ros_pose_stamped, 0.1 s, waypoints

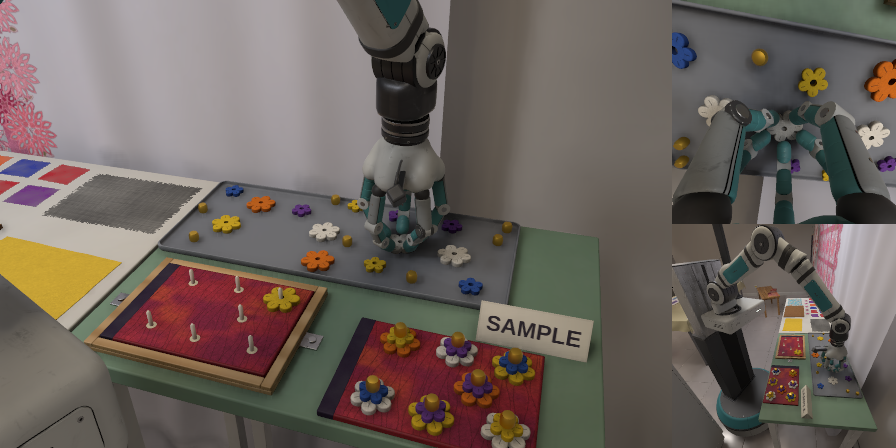R 658 41 23, 0 1 -100, 40 91 1, 30, tips 0 -22 145, 23 -8 146, 13 19 145, -14 19 146, -23 -8 145. Base. Camera 65 -366 491, 63 56 -53, 65 -76 -3
pose: {position: {x: 0.6585, y: 0.0412, z: 0.0228}, orientation: {x: 0.207, y: 0.978, z: 0.004, w: 0.000}}
gripper: {position: 0.0301}
thumb: {thumb_x: 0.0000, thumb_y: -0.0223, thumb_z: 0.1450}
index: {index_x: 0.0227, index_y: -0.0076, index_z: 0.1457}
middle: {middle_x: 0.0134, middle_y: 0.0188, middle_z: 0.1453}
ring: {ring_x: -0.0141, ring_y: 0.0193, ring_z: 0.1458}
little: {little_x: -0.0231, little_y: -0.0078, little_z: 0.1453}
base: {forward: 0.0000, left: 0.0000, turn_left: 0.000}

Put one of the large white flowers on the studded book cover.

pose: {position: {x: 0.6586, y: 0.0412, z: 0.0248}, orientation: {x: 0.206, y: 0.978, z: -0.001, w: 0.000}}
gripper: {position: 0.0268}
thumb: {thumb_x: 0.0000, thumb_y: -0.0229, thumb_z: 0.1453}
index: {index_x: 0.0195, index_y: -0.0061, index_z: 0.1442}
middle: {middle_x: 0.0126, middle_y: 0.0172, middle_z: 0.1445}
ring: {ring_x: -0.0121, ring_y: 0.0163, ring_z: 0.1442}
little: {little_x: -0.0205, little_y: -0.0067, little_z: 0.1440}
base: {forward: -0.0005, left: -0.0001, turn_left: 0.000}
